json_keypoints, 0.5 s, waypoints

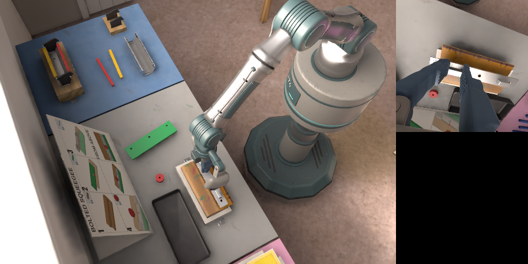R 568 343 933, -1 4 -100, -34 94 4, 27. Base. Camera 665 822 2111, -7 -46 -88, -99 12 1
{"arm": {"points": [569.7, 337.7, 1053.2, 576.5, 320.8, 932.3, 560.4, 364.6, 934.3]}, "base": [0.0, 0.0, 0.000]}

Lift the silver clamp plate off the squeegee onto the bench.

{"arm": {"points": [572.9, 215.9, 1072.2, 577.8, 213.2, 951.9, 570.5, 231.8, 952.9]}}
